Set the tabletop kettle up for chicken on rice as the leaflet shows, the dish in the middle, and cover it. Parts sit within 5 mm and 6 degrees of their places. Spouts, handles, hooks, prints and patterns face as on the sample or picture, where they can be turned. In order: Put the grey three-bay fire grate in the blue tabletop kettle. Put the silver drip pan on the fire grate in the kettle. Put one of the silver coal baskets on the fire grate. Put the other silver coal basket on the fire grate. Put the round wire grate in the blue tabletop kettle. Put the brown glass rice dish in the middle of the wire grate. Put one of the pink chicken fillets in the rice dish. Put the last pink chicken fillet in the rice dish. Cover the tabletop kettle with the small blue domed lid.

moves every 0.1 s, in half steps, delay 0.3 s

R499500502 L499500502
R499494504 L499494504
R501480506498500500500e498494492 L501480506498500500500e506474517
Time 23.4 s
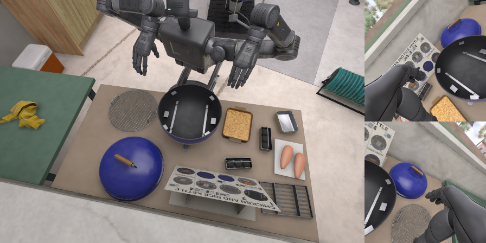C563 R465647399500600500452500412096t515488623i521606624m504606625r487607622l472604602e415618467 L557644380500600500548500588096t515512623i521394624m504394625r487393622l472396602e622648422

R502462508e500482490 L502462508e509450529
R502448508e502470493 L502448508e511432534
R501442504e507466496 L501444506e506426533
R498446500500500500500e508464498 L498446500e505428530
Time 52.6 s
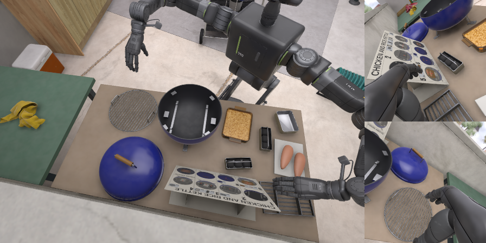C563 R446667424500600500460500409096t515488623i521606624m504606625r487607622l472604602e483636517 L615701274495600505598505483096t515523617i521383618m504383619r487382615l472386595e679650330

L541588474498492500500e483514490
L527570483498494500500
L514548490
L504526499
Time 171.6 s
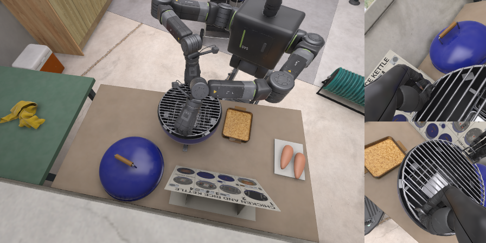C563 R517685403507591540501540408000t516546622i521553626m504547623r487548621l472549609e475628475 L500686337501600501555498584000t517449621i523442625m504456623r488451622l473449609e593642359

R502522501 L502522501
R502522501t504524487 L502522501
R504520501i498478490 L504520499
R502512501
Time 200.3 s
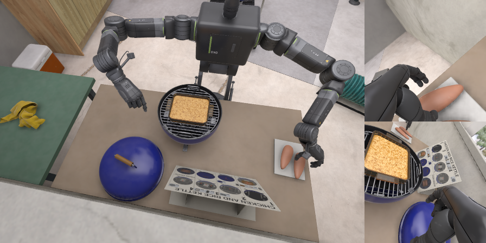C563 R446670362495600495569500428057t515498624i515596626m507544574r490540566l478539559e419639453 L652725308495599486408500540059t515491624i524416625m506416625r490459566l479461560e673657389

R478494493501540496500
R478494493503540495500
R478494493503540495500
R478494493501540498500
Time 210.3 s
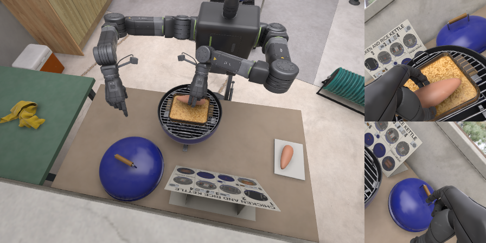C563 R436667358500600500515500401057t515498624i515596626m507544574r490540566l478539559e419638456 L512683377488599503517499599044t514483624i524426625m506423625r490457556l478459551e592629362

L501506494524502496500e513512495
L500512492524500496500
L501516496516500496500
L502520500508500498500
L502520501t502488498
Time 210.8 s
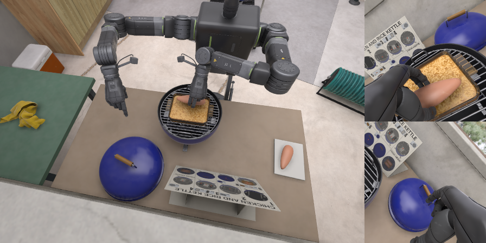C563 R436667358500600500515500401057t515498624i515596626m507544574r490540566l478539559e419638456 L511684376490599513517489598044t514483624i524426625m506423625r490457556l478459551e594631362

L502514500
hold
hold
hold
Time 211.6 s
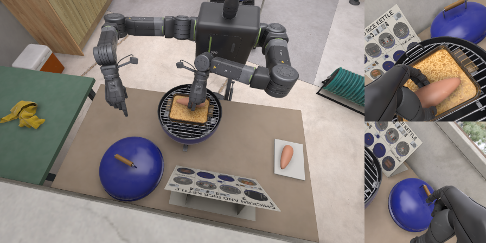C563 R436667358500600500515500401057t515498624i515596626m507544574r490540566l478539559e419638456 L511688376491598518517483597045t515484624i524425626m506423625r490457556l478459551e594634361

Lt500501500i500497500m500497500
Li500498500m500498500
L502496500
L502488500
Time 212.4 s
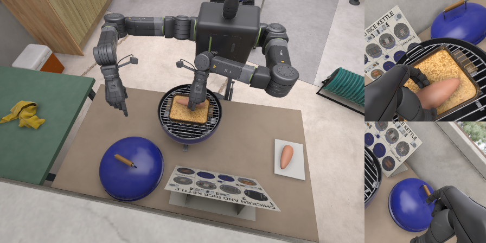C563 R436667358500600500515500401057t515498624i515596626m507544574r490540566l478539559e419638456 L511685376491598518517483597050t515486624i524422626m507421625r490458557l478459551e594633361

L502444500r500500503l500500502
L502456500r500500502l500500504e502468508
L502472501r500500502e499478506
Lr500500502
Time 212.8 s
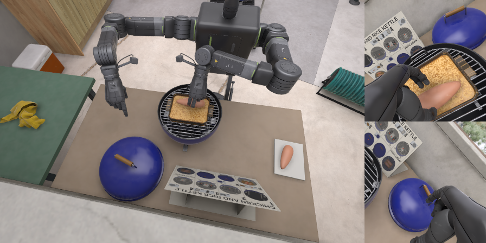C563 R436667358500600500515500401057t515498624i515596626m507544574r490540566l478539559e419638456 L511677376491598518517484597049t515486624i524422626m507421625r490460562l479461556e594628362

Lr500500502
Lr500500502
Lr500500502
L504500501500502500500t500503500i500497500m500498500
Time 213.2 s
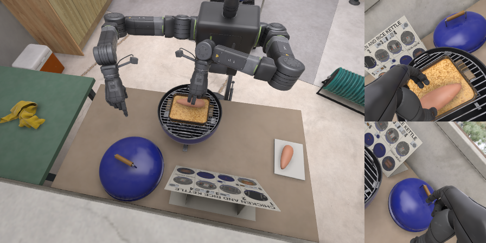C563 R436667358500600500515500401057t515498624i515596626m507544574r490540566l478539559e419638456 L511673376491598518517483597049t515486624i524422626m507421625r490460565l478461559e594625363

L519502493500508500500t500508500i500491500m500492500
L539504484498516500500
L567508471496526501500
L587510462496534499500
L599512457496538499500
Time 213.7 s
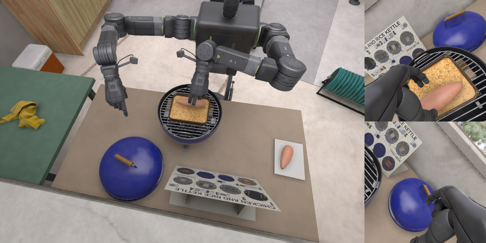C563 R436667358500600500515500401057t515498624i515596626m507544574r490540566l478539559e419638456 L516674374492598518524484596064t515492624i524413626m507414625r490460566l478461559e599626362

L601512457496540499500
L601512457496540499500e632532519
L603512456496540499500e631528532
L603512456496540501500
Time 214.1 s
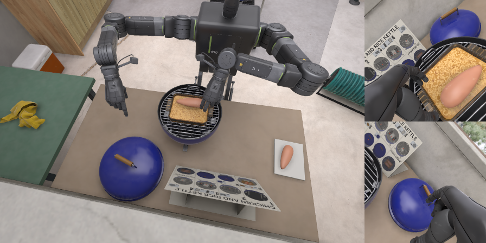C563 R436667358500600500515500401057t515498624i515596626m507544574r490540566l478539559e419638456 L533676366496599517545487588065t515493624i524413626m507413625r490460566l478461559e623633361

L604512456496542501500
L602512454494542501500
L602512454494542501500
L603512456496542501500
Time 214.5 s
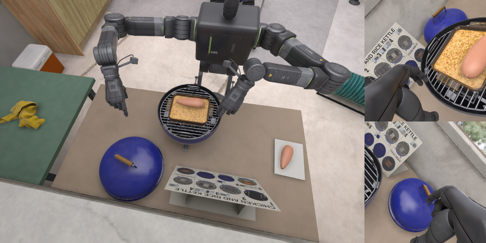C563 R436667358500600500515500401057t515498624i515596626m507544574r490540566l478539559e419638456 L554678357501599514568489572065t515493624i524413626m507413625r490460566l478461559e649639369

L603512456496542501500
L599520457494542501500e557516554
L595532458494542501500
L591546461497542503500
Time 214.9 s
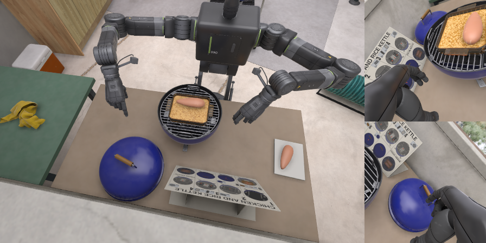C563 R436667358500600500515500401057t515498624i515596626m507544574r490540566l478539559e419638456 L574680348503599510586492550065t515493624i524413626m507413625r490460566l478461559e666646381

L587558462497542503500
L587562462495540503500
L586562463495542503500
L586560463497542503500
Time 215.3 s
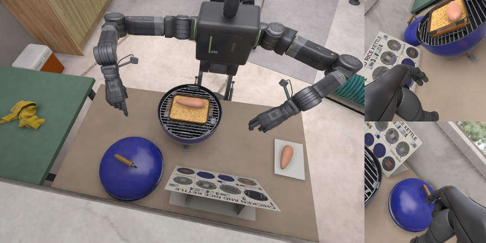C563 R436667358500600500515500401057t515498624i515596626m507544574r490540566l478539559e419638456 L593689340503600507597496524065t515493624i524413626m507413625r490460566l478461559e674650389

L586562463497542503500
L586562463497542503500
L586562463497542505500e480516476
L587562460497542505500
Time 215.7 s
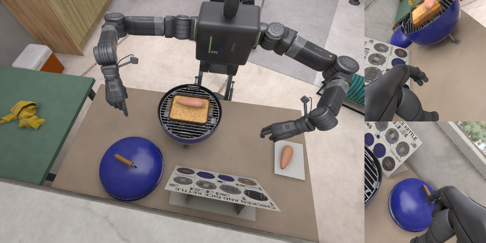C563 R436667358500600500515500401057t515498624i515596626m507544574r490540566l478539559e419638456 L610701332502600504600499496065t515493624i524413626m507413625r490460566l478461559e674655391

L587562460497542503500
L582560463499540502500
L572556468499536502500
L549552480499524502500
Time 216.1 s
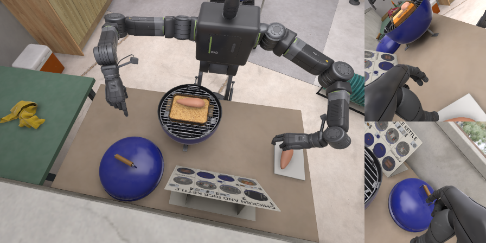C563 R436667358500600500515500401057t515498624i515596626m507544574r490540566l478539559e419638456 L628714324499600502595502468065t515493624i524413626m507413625r490460566l478461559e669659385

L526544489500512500500
L510526498500504498500
hold
hold
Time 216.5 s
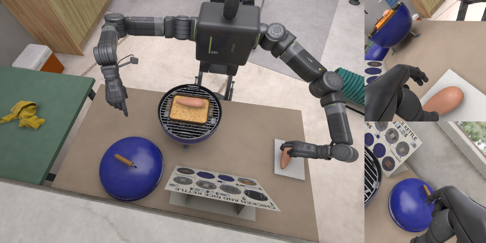C563 R436667358500600500515500401057t515498624i515596626m507544574r490540566l478539559e419638456 L638724319496600502587504451065t515493624i524413626m507413625r490460566l478461559e659664377

L502500500
hold
hold
L500516500
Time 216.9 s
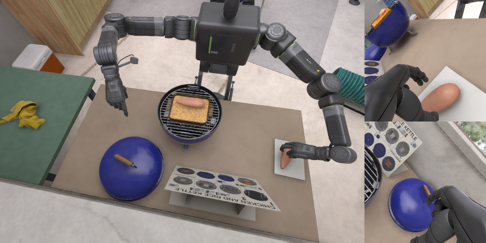C563 R436667358500600500515500401057t515498624i515596626m507544574r490540566l478539559e419638456 L639725319497600502587503451065t515493624i524413626m507413625r490460566l478461559e659664377

L498532500
L498542500
L500538500
L500532500
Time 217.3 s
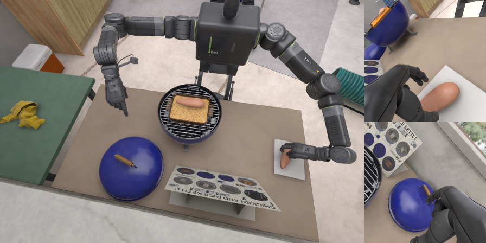C563 R436667358500600500515500401057t515498624i515596626m507544574r490540566l478539559e419638456 L639729319498600502587503451065t515493624i524413626m507413625r490460566l478461559e658666376

L500526500
L500514500
hold
hold
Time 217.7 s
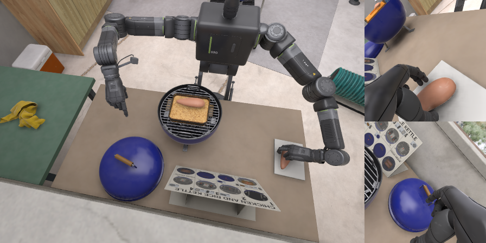C563 R436667358500600500515500401057t515498624i515596626m507544574r490540566l478539559e419638456 L639736319497600502587503451065t515493624i524413626m507413625r490460566l478461559e655669375

hold
hold
hold
L498500500
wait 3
Lt500496500i500502500m500503500
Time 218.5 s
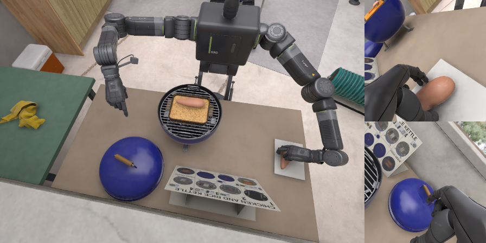C563 R436667358500600500515500401057t515498624i515596626m507544574r490540566l478539559e419638456 L639736319498600502587503451065t515493624i524413626m507413625r490460566l478461559e654669375

Lt500491500i500508500m500508500
Lt500487500i500512500m500512500
Lt500489500i500512500m500512500
Lt500494500i499511500m500511500
Lt500498500i499501500m500499500r500500499
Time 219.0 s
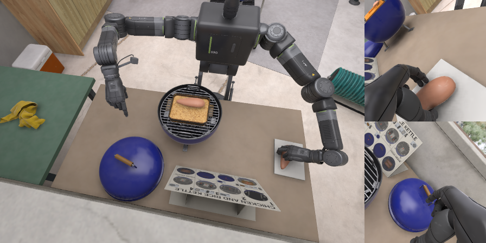C563 R436667358500600500515500401057t515498624i515596626m507544574r490540566l478539559e419638456 L638736319498600502587503451047t515484625i524421626m507422625r490460566l478461559e654669375

Lt501492499i499501499m500499499r500500497l501500498
Lt501488498i499502499m500500499
L500502502r500500497l501499497
Lt501489498i500509499m499507499r500500497
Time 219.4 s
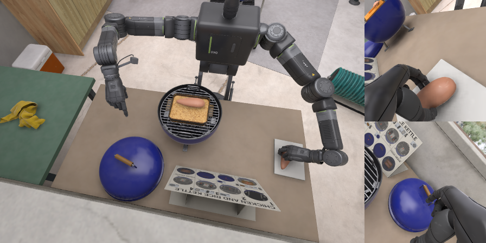C563 R436667358500600500515500401057t515498624i515596626m507544574r490540566l478539559e419638456 L638736319498600502587503451046t515484625i524422626m507423625r490460564l479461558e654669375

Lr500500497l501500498
Lr500500497l500500498
Lm500505499r500500497l500500498
hold
L500492502t501488498i499507499r500499497l500499498
L497476503
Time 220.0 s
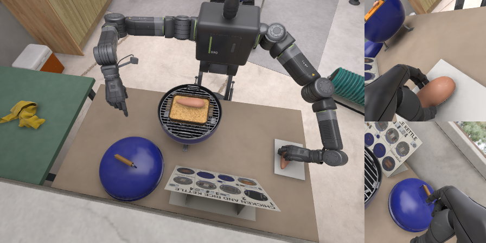C563 R436667358500600500515500401057t515498624i515596626m507544574r490540566l478539559e419638456 L638736319497600502587503451044t515483624i524423625m506425625r490460560l479460555e655669375

L483456504498494500500e533472517
L464438511498482500500r499499499l500499498
L441428521500472500500
L424428527500464500500
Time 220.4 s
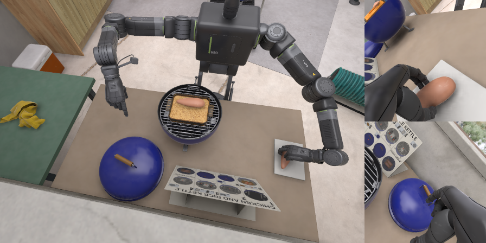C563 R436667358500600500515500401057t515498624i515596626m507544574r490540566l478539559e419638456 L638733319498600502587503451044t515483624i524423625m506425625r490459557l479459552e658667377

L413428530500460502500r500498499
L411430530500460502500
L413430530500460502500
L413432530500460500500e521472519
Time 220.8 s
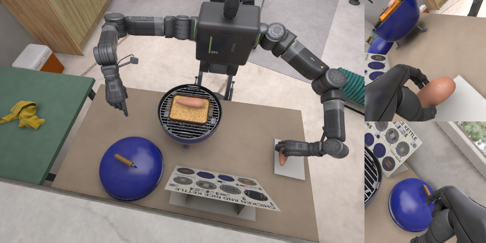C563 R436667358500600500515500401057t515498624i515596626m507544574r490540566l478539559e419638456 L625720323498600501595502470044t515483624i524423625m506425625r490458556l478458551e669661386

L412432528500460502500e515470513
L410430528500460502500
L410430528500460502500
L412430528500460500500
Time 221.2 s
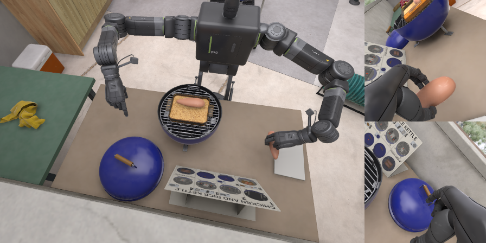C563 R436667358500600500515500401057t515498624i515596626m507544574r490540566l478539559e419638456 L608706329498600500600502497044t515483624i524423625m506425625r490457556l478458551e674656390

L412432528500460500500
L412432528500460500500
L410436528500460502500
L410442528500460502500e457464457
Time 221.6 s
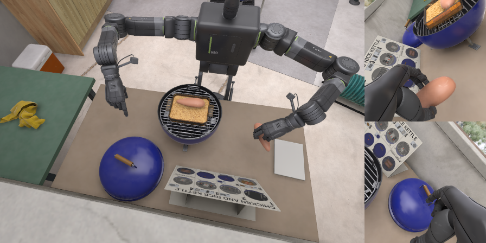C563 R436667358500600500515500401057t515498624i515596626m507544574r490540566l478539559e419638456 L590692334498600499597502525044t515483624i524423625m506425625r490457556l478458551e672651388

L405456532500458502500
L399474533500458502500t500488498
L395492534500460502500
L393496533500460500500
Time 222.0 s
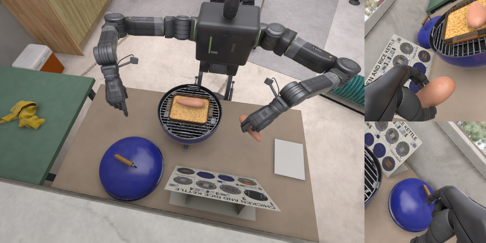C563 R436667358500600500515500401057t515498624i515596626m507544574r490540566l478539559e419638456 L569679340498600498585503553044t515483624i524423625m506425625r490457556l478458551e664645379

L393498533500460500500e378472439
L391498533500458500500e367470446
L391498533500458502500e362472458
L391498535500460502500e351478471
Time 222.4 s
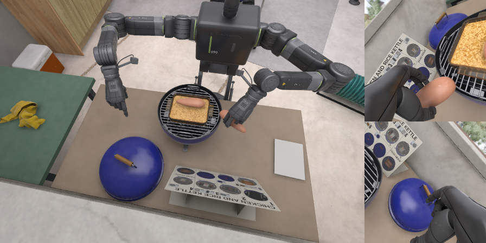C563 R436667358500600500515500401057t515498624i515596626m507544574r490540566l478539559e419638456 L547678347499600498567503574044t515483624i524423625m506425625r490457556l478458551e644641366

L393498534500460500500e348480484
L395498534500460500500e349480498
L401500533499462502500e357480512
L411506530499464502500
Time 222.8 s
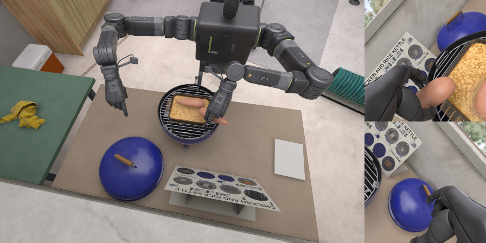C563 R436667358500600500515500401057t515498624i515596626m507544574r490540566l478539559e419638456 L525678353499600498543502590044t514483624i524423625m506425625r490457556l478458551e614636359

L433514523498472500500
L462528513500486500500
L487526505
L499514502
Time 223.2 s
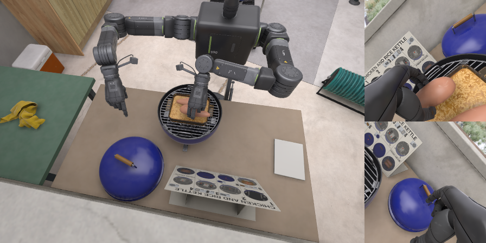C563 R436667358500600500515500401057t515498624i515596626m507544574r490540566l478539559e419638456 L508679358499600497522503598044t515483624i524423625m506425625r490457556l478458551e589634362

hold
hold
hold
hold
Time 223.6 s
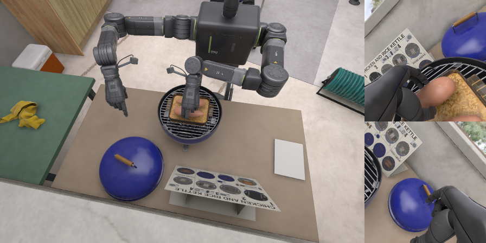C563 R436667358500600500515500401057t515498624i515596626m507544574r490540566l478539559e419638456 L505683359499600497518503598044t514483624i524423625m506425625r490457556l478458551e586636363

hold
L504498499
L504498501
L504498501
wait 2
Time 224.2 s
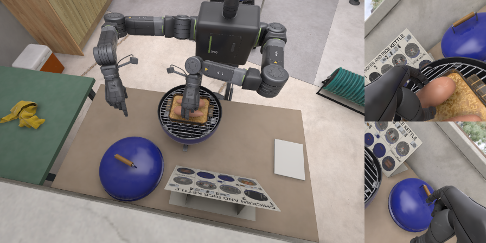C563 R436667358500600500515500401057t515498624i515596626m507544574r490540566l478539559e419638456 L505683359499600497519503598044t514483624i524423625m506425625r490457556l478458551e586636363

hold
L503500503490498502500
L504500507479498505500
L503500512473498507500
L503504512473498507500
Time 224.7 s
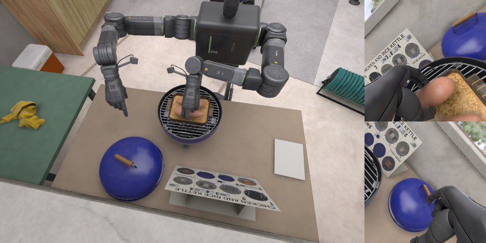C563 R436667358500600500515500401057t515498624i515596626m507544574r490540566l478539559e419638456 L505683359499600495518505598044t514483624i524423625m506425625r490457556l478458551e586636363

L502510510481498505500
L503516505
L502520501t502488499m500505498
L502520501e496502501
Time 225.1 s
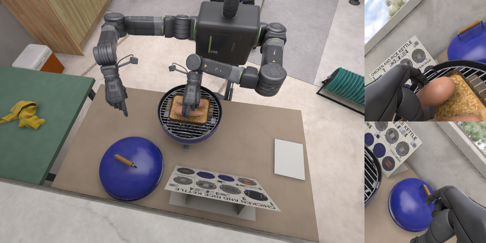C563 R436667358500600500515500401057t515498624i515596626m507544574r490540566l478539559e419638456 L505684361495597478516523596044t514483624i524423625m506425625r490457556l478458551e584635364

Le496500501
L502502501
hold
hold
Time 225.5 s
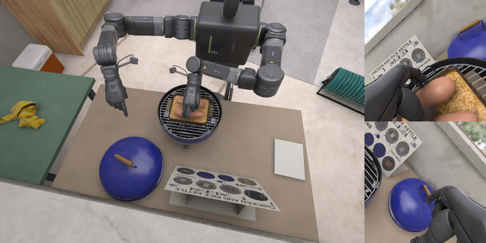C563 R436667358500600500515500401057t515498624i515596626m507544574r490540566l478539559e419638456 L505688361495597477516523596044t515483625i524424625m506425625r490457556l478458551e583636364

hold
Lt500494500i500503500m500502500
Lt499500500i500501500m500501500
Lt500501500i500499500m500499500
Lt500502500i500498500m500498500
hold
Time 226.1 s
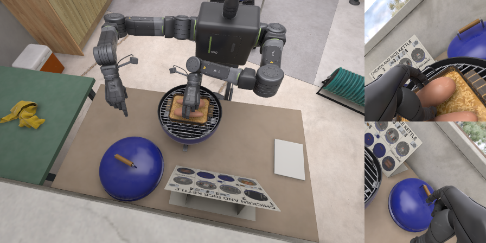C563 R436667358500600500515500401057t515498624i515596626m507544574r490540566l478539559e419638456 L505688361495597477516523596045t515484625i524423626m506425625r490457556l478458551e583636364

Lm500498500r500502502l500501502
L502498500
L502490500t500501500r500501502
L502480501r500500502l500500502
L502472501l501502503
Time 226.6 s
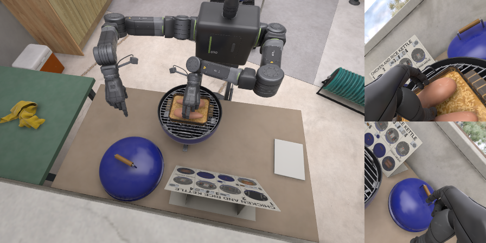C563 R436667358500600500515500401057t515498624i515596626m507544574r490540566l478539559e419638456 L505688361495597477516523596048t515485625i524421626m506422625r490458557l478459552e583636364

L502462501r500503504l501502503
L502448500t500499500r500503504l501502503
L502446500l500500502
L502454500r500500502e501472506
